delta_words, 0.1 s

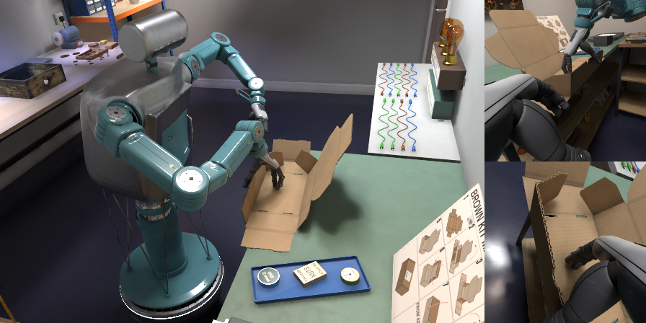R 2 785 1112, -30 94 -15, 86 34 38, 96, tips 15 -12 123, 21 106 124, 4 106 125. L -23 755 1406, -41 80 -45, -56 16 81, 66, tips 15 -6 125, 21 -87 125, 4 -87 125. Base. Camera 1582, -4 52 85, 100 8 0

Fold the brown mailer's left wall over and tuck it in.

R left 2 down 10 tipnear 1 tipleft 2t500500500i500500500m500515497 L right 2 down 23 near 5 tipnear 4 cw 3 tipright 8 open 1t500501500i500500500m500500500 B500500500
